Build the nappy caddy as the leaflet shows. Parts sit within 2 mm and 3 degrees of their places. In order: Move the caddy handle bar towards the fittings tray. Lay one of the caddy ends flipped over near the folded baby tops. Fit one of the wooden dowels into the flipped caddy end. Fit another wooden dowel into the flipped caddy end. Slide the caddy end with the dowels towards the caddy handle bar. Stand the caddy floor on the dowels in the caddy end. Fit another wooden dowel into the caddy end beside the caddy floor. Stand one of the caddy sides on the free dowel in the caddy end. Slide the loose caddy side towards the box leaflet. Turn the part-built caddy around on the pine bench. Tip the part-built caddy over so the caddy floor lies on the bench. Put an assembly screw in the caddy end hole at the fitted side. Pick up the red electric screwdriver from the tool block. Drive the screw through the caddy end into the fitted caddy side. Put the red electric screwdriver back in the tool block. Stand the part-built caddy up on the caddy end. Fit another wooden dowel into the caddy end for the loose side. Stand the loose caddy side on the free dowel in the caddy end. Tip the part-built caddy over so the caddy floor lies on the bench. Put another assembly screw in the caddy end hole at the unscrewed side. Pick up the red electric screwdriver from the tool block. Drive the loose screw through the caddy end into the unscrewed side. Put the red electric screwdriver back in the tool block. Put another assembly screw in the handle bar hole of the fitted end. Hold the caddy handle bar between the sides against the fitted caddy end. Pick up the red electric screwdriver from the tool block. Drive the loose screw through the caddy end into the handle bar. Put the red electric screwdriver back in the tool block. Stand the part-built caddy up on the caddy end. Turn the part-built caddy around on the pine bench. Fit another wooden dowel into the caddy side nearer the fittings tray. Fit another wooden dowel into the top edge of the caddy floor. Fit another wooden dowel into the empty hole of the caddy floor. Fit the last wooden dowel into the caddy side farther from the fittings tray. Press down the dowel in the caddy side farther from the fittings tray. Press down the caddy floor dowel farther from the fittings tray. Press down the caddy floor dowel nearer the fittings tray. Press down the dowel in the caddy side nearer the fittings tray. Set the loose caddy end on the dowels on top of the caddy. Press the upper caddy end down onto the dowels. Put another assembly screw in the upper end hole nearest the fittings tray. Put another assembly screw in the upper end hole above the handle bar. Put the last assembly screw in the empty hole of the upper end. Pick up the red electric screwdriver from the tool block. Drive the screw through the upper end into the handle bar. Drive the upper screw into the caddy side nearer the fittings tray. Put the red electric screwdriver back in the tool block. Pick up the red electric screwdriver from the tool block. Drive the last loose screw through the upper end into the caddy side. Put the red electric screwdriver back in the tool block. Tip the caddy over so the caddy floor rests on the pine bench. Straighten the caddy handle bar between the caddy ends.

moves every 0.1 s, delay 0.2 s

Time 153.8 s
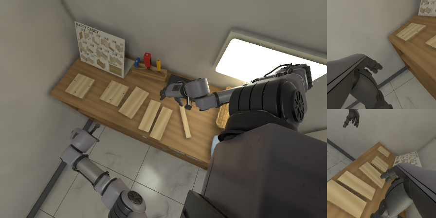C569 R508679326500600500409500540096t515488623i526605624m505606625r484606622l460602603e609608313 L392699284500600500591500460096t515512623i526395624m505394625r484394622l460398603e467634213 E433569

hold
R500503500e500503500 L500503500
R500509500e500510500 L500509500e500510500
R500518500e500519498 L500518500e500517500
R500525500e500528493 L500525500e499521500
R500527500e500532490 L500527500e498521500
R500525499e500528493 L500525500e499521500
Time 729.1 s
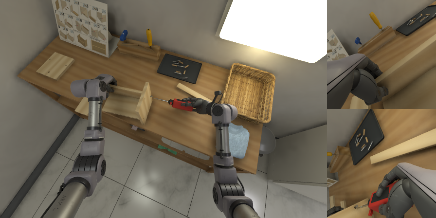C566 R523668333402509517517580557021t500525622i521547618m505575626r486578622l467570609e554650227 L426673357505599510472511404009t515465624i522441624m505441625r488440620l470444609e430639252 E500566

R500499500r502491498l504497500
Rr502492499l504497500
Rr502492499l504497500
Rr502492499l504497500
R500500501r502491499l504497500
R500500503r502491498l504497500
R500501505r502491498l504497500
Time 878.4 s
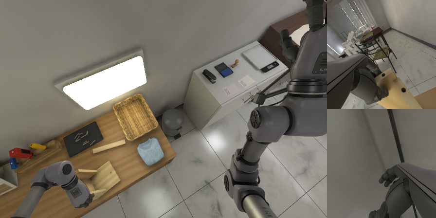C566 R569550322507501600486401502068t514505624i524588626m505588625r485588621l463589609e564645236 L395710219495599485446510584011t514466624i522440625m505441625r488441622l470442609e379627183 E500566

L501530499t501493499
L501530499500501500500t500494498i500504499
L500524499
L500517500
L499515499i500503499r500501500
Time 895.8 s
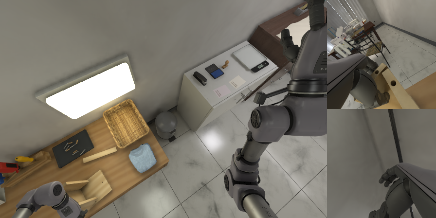C566 R569550322507501600486401502068t514505624i524588626m505588625r486588621l463589609e564645237 L382717203492599494448501585033t514475623i523428625m505428626r487428622l467427609e371613175 E500566

L500482500
L500490500t500501500
hold
hold
hold
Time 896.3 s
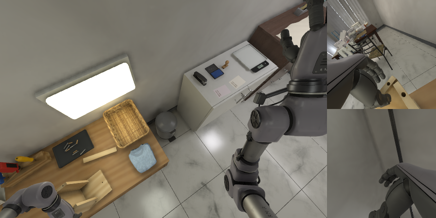C566 R569550322507501600486401502068t514505624i524588626m505588625r486588621l463589609e564645236 L383707203493600493448502585036t515479624i523428626m505428626r487428622l467427609e365604177 E500566

L500501501502493499500
L499501502503486498500
L497501502504482497500
L498502503504481497500
L498506503504482498500
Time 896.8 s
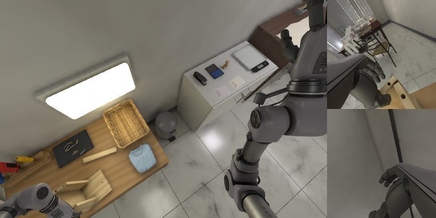C566 R569550322507501600486401502068t514505624i524588626m505588625r486588621l463589609e564645236 L382707204497600496435501576036t515479624i523428625m505428626r487428622l467427609e364601177 E500566

L498511502504484498500
L499517501
L500519500501497499500
L502514501
hold
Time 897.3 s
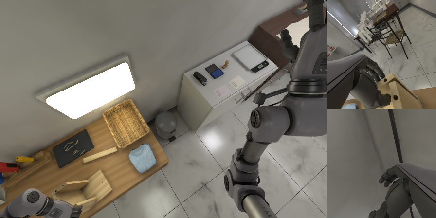C566 R569550322507501600486401502068t514505624i524588626m505588625r486588621l463589609e564645236 L382713205501600500420500560036t515479624i523428626m505428626r487428622l467427609e367605174 E500566

hold
hold
Lt500498500i500502500m500502500r500502500l500502500
Lt500495500i499505500m500506500r500505500l501505500
hold
Lt500496500i499506500m500506500r500505500l501505500
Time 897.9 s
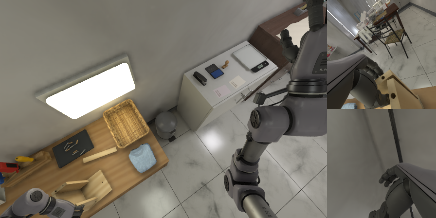C566 R569550322507501600486401502068t514505624i524588626m505588625r486588621l463589609e564645236 L382715205501600500420500560033t515477624i523429626m505430626r487430622l467429609e368607173 E500566

Lt500496500i499506500m500506500r500505500l501505500
Lt500496500i499506500m500506500r500505500l501505500
Lt500496500i499506500m500506500r500505500l501505500
Lt500496500i499506500m500506500r500505500l501505500
Lt500496500i499506500m500501500r500505500l501505500
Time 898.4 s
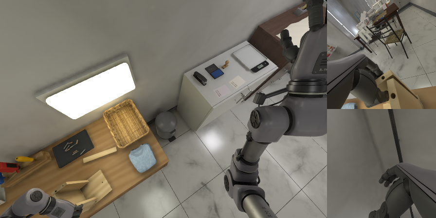C566 R569550322507501600486401502068t514505624i524588626m505588625r486588621l463589609e564645236 L382715205501600500420500561017t515471624i522438626m505439626r488437622l469437609e368607173 E500566

Lt500496500i500502499m500500499r500505500l501505500
Lt500499500i500503499m500502499r501506500l501505500
Lt502482494i499512496m500507498r500503499l501506500
Lt504465483i498521491m500512495r500506498
Lt506454473i498527487m500514493r501508497
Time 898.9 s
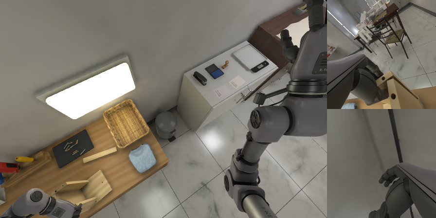C566 R569550322507501600486401502068t514505624i524588626m505588625r486588621l463589609e564645236 L382715205501600500420500561012t515468625i521442626m505441625r488442622l470445609e368607173 E500566

Lt506456473i498527486m500514493r501507497l500504499
Lt507456474i498528486m500515493r501507497l500504499
Lr501508497l500504499
Ll500503499
hold
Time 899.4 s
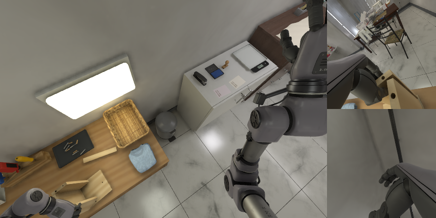C566 R569550322507501600486401502068t514505624i524588626m505588625r486588621l463589609e564645236 L382715205501600500420501561008t515466624i521442626m505443625r488443622l471448609e368607173 E500566

hold
L500500500500503500500
L500500499500507501500t506456473l499501500
L501500499500510501500
L501499498500512500500
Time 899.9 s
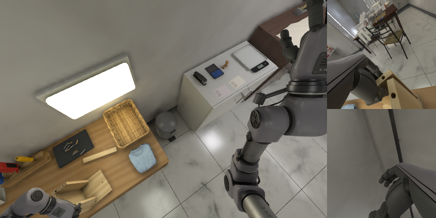C566 R569550322507501600486401502068t514505624i524588626m505588625r485588621l463589609e564645236 L382715205500600500423500564008t516466624i521442626m505443625r488445622l471449609e368608174 E500566

L501499498500512500500i498529485l499501500
L501499498500511500500l499501500
L501499499500509500500l499501500
L500499499500507500500t505456474l499501500
Ll499501500
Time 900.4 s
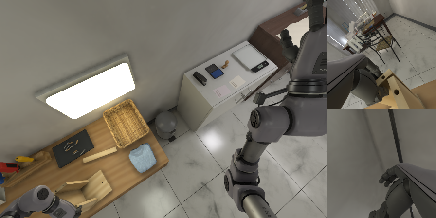C566 R569550322507501600486401502068t514505624i524588626m505588625r486588621l463589609e564645236 L383715204500600500437500578008t516466624i521442626m505443625r489445622l471449609e369609174 E500566

L500499500l499501500
Ll499500500
Ll499500500
Ll499500500
Ll499501500
Ll499501500
L500498500l498501500
Ll498500500
Ll498500500
Ll498500500
Ll498501499
L500498500501501500500
L500498500501504500500l500502499
L501498499500506500500
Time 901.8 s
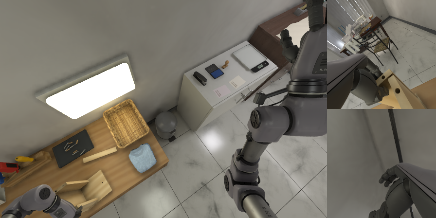C566 R569550322507501600486401502068t514505624i524588626m505588625r486588621l463589609e564645236 L383715204500600500439500579008t516466624i521442626m505443625r489445622l471448609e369609174 E500566

L501498499500506500500
L501498500500505500500
L500498500501505500500
hold
hold
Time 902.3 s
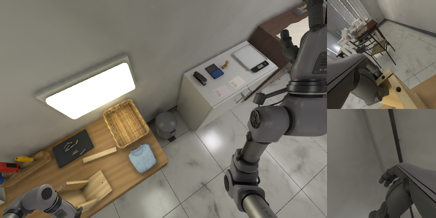C566 R569550322507501600486401502068t514505624i524588626m505588625r486588621l463589609e564645236 L383714204500600500446500584008t516466624i521442626m505443625r489445622l471449609e369610174 E500566

hold
Lt501476490i499515494m500507497r500503499l499500500
Lt500499500i500501500m500501500r500501500
Lt500501500i500499500m500499500r500499500
Ll500499500
Lt500500499i500499499m500499499r500499500l500498500
Lm500499499r500499500
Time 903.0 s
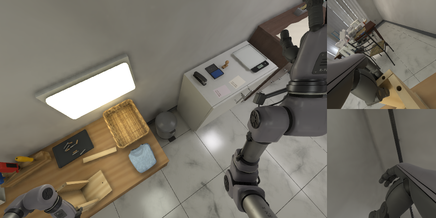C566 R569550322507501600486401502068t514505624i524588626m505588625r486588621l463589609e564645236 L383714204500600501448500585013t516468624i522440626m505442626r488444622l471449609e369609174 E500566

Lt500504499i500496499m500495499r499494500l499495500
Lt499507500i501492499m500491499r499490499l498492500
Lt499508501i501489499m500490500r499490499l497487501
Lt499508501i501491500m500491501r499489500l497484501
hold
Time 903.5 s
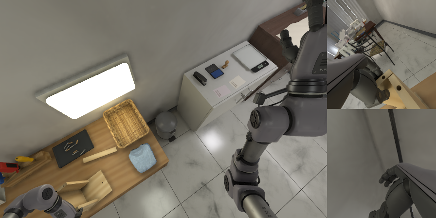C566 R569550322507501600486401502068t514505624i524588626m505588625r486588621l463589609e564645236 L383714204500600501448499585023t516473624i522434625m505435625r488436621l470442609e369609174 E500566

Lm500497500l498492500
Lt500501500
hold
Li500501500
hold
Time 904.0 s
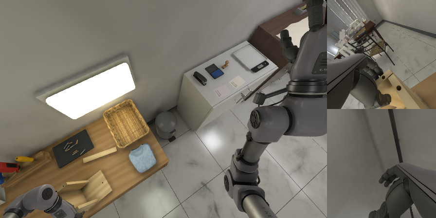C566 R569550322507501600486401502068t514505624i524588626m505588625r486588621l463589609e564645236 L383714204500600501448499585037t515479624i523428625m505428625r487428622l466427610e369609174 E500566

hold
hold
hold
L500501499
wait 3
L500491500
L500482500
L499476501
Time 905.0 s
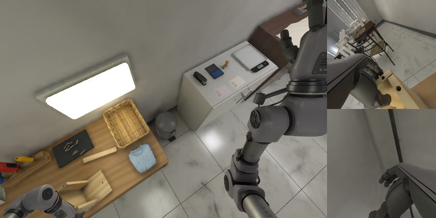C566 R569550322507501600486401502068t514505624i524588626m505588625r486588621l463589609e564645236 L383714204500600501448499585037t515479624i523428625m505428625r487428622l466427610e368608174 E500566

L500476501499501500500
L500479500
L500485500
L500492500
hold
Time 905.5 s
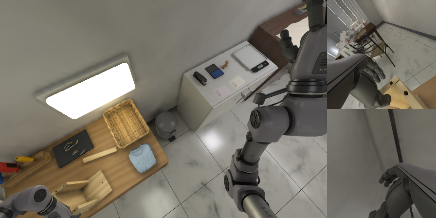C566 R569550322507501600486401502068t514505624i524588626m505588625r486588621l463589609e564645236 L383703204500600500449500586037t515479624i523428625m505428625r487428622l466427610e360594181 E500566

hold
hold
L514498508504498496500
L529497518508496492500
L540496529512493490500
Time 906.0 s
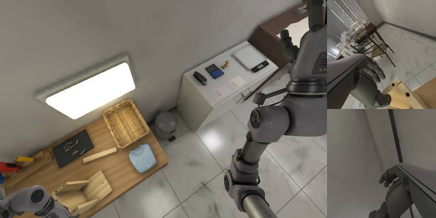C566 R569550322507501600486401502068t514505624i524588626m505588625r486588621l463589609e564645236 L385702205502600502448499585037t515479624i523428625m505428625r487428622l466427610e359593181 E500566

L544496538515491489500
L543494544517489489500
L539492548518488489500
L536489551519487490500
L532486553519487490500
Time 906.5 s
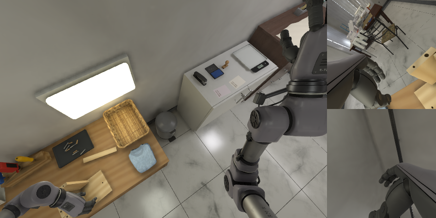C566 R569550322507501600486401502068t514505624i524588626m505588625r486588621l463589609e564645236 L407699225517594528434490574037t515479624i523428625m505428625r487428622l466427610e362598178 E500566

L528483554519486491500
L524481554519486491500
L522477555519485491500
L518475555519484491500
L513472555519483492500
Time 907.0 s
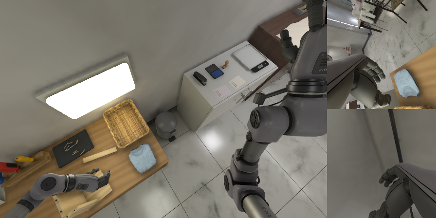C566 R569550322507501600486401502068t514505624i524588626m505588625r486588621l463589609e564645236 L422689253521576561416482551037t515479624i523428625m505428625r487428622l466427610e368608175 E500566

L509470554519482492500
L505466554518481491500
L502465552518481491500
L497463551517480491500
L494461550517479490500
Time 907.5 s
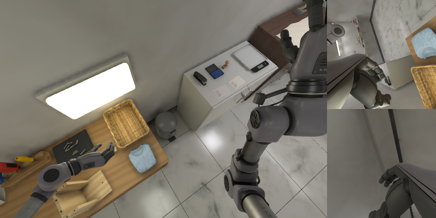C566 R569550322507501600486401502068t514505624i524588626m505588625r486588621l463589609e564645236 L426672281507552585403486517037t515479624i523428625m505428625r487428622l466427610e375619175 E500566

L490461545516479491500
L488464540515480491500
L487468534513482492500
L487473528510484492500
L486475524509485493500
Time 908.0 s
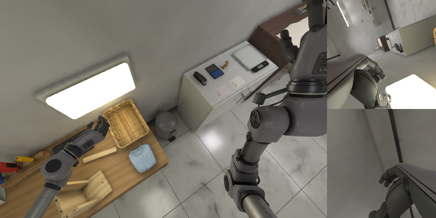C566 R569550322507501600486401502068t514505624i524588626m505588625r486588621l463589609e564645236 L420653303483529594402503481037t515479624i523428625m505428625r487428622l466427610e385630178 E500566

L486476521508486493500
L486478519508486493500
L486479518507486493500
L486481516507486492500
L484482515506486492500
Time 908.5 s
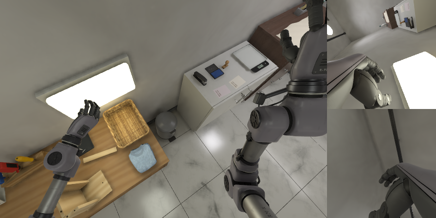C566 R569550322507501600486401502068t514505624i524588626m505588625r486588621l463589609e564645236 L412641314462520590411520459037t515479624i523428625m505428625r487428622l466427610e392638184 E500566

L485484514506486492500
L484484513505487492500
L485485512505487492500
L485487511504487492500
L486489510504487491500
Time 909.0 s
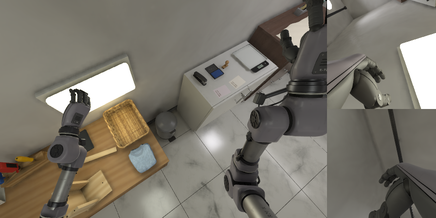C566 R569550322507501600486401502068t514505624i524588626m505588625r486588621l463589609e564645236 L404632321445519581427536442037t515479624i523428625m505428625r487428622l466427610e400644191 E500566

L487491509503488491500
L487492508502488491500
L488493508502488491500
L488494509502487489500
L488495510502485488500
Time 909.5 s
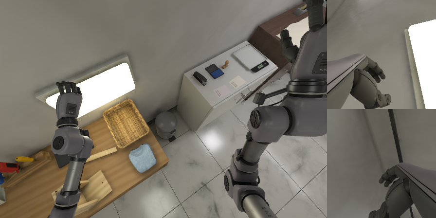C566 R569550322507501600486401502068t514505624i524588626m505588625r486588621l463589609e564645236 L396628326432526569448549430037t515479624i523428625m505428625r487428622l466427610e410649199 E500566

L489498512500482484500
L490501514499480481500
L497505517497480478500
L504509519494480477500
L516511522490482477500
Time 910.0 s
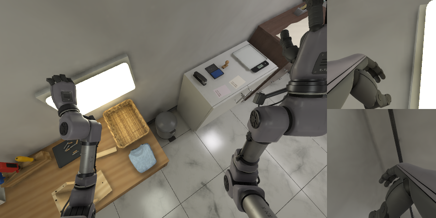C566 R569550322507501600486401502068t514505624i524588626m505588625r486588621l463589609e564645236 L391628331425548546488558420037t515479624i523428625m505428625r487428622l466427610e426652217 E500566

L527512524488483478500
L540511527484485480500
L549509527481487483500
L549503524480490490500
L544500520480493497500
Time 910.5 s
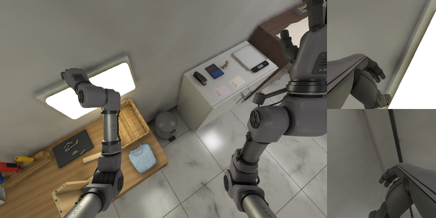C566 R569550322508501600486401502068t514505624i524588626m505588625r486588621l463589609e564645236 L407635342440580510531534411037t515479624i523428625m505428625r487428622l466427610e450642245 E500566

L537498517481495503500
L530497514483497507500
L523498512485499511500
L518499512486500514500
L512500511488501516500
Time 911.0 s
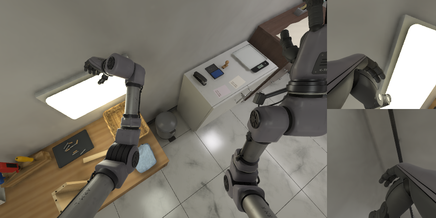C566 R569550322507501600486401502068t514505624i524588626m505588625r486588621l463589609e564645236 L425634349435573479538507408037t515479624i523428625m505428625r487428622l466427610e463626261 E500566

L508501510490502515500
L505502508492503512500
L503502505494502509500
L501501503497501505500
hold
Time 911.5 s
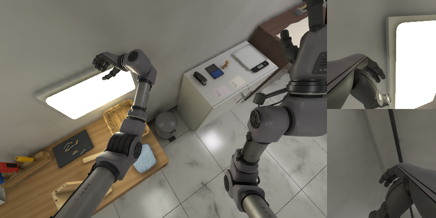C566 R569550322507501600486401502068t514505624i524588626m505588625r486588621l463589609e564645236 L429634353420552471535500406037t515479624i523428625m505428625r487428622l466427610e465620267 E500566

hold
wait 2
B494501503
B485503509
B473506515
B461508522
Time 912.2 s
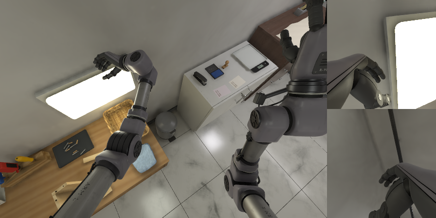C566 R569550322507501600486401502068t514505624i524588626m505588625r486588621l463589609e564645235 L429634354419550470534500406037t515479624i523428625m505428625r487428622l466427610e464620266 E500566

B452509527
B443510532
B437512535
B433512537
B431512539
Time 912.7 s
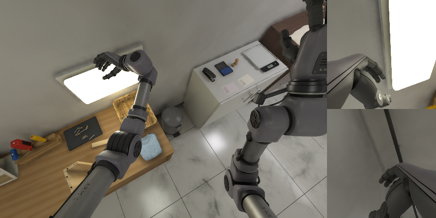C566 R569550322507501600486401502068t514505624i524588626m505588625r486588621l463589609e563645234 L429634353419550470534500406037t515479624i523428625m505428625r487428622l466427610e463620263 E500566

B430512539
B433512537
B437511535
B442511533
B451509528
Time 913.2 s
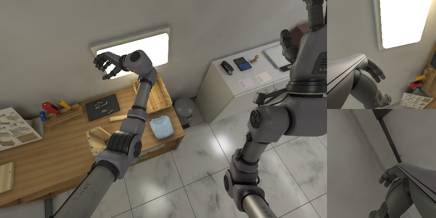C566 R569550322508501600486401502068t514505624i524588626m505588625r485588621l463589609e563645234 L429634353419550471534500406037t515479624i523428625m505428625r487428622l466427610e463620263 E500566

B459508523
B470506517
B481504511
hold
hold
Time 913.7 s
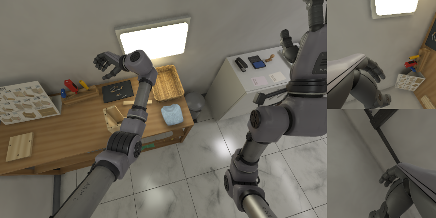C566 R569550322507501600486401502068t514505624i524588626m505588625r485588621l463589609e564645236 L429634353419550471534500406037t515479624i523428625m505428625r487428622l466427610e464620266 E500566

hold
hold
hold
hold
hold
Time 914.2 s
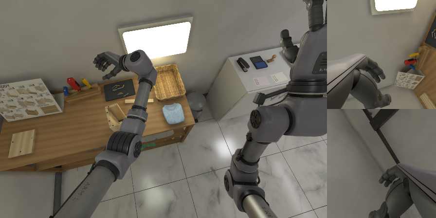C566 R569550322507501600486401502068t514505624i524588626m505588625r486588621l463589609e564645236 L429634353419550470534500406037t515479624i523428625m505428625r487428622l466427610e464620267 E500566

R500502500 L500502500
R500507500e500507500 L500507500e500507500
R500512500e500512501 L500512500e500513500
R500516500e500517502 L500516500e500518500
R500519500e500520501 L500519500e500520500
R500524500e500523498 L500524500e500523500
